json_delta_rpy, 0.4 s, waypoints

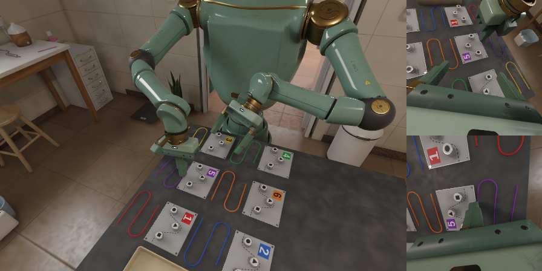R 566 -11 827, 19 15 -97, 16 -98 -12, 0. L 427 72 888, 66 -30 -68, -42 -91 0, 110. Camera 896 277 1374, -63 -39 -67, -49 87 -4

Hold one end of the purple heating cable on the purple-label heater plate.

{"right": {"position": {"x": 0.4, "y": -1.0, "z": -10.3}, "rotation": {"roll": 3.2, "pitch": 0.4, "yaw": 0.1}}, "left": {"position": {"x": 0.0, "y": -0.3, "z": 0.0}}}
